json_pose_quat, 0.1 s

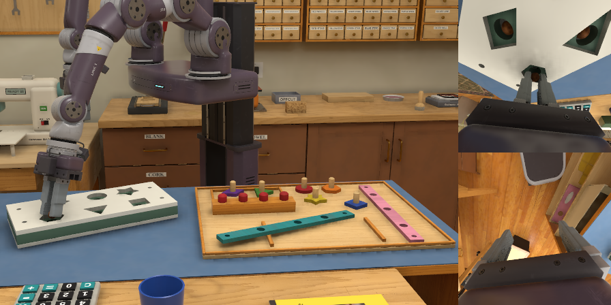R 324 -133 167, 0 0 -100, 0 100 0, 94. L 579 337 60, 31 15 -94, -44 90 0, 17. Base. Camera 925 1455 501, -57 -77 -27, -80 60 0
{"right": {"position": [0.324, -0.133, 0.167], "rotation": [0.001, 0.000, -1.000, 0.001], "gripper": 0.094}, "left": {"position": [0.579, 0.337, 0.060], "rotation": [0.171, -0.222, 0.959, 0.039], "gripper": 0.017}, "base": [0.000, 0.000, 0.000]}

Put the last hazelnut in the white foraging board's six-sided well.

{"right": {"rotation": [0.000, 0.000, -1.000, 0.001]}, "left": {"position": [0.580, 0.336, 0.061], "rotation": [0.165, -0.218, 0.961, 0.039], "gripper": 0.013}}
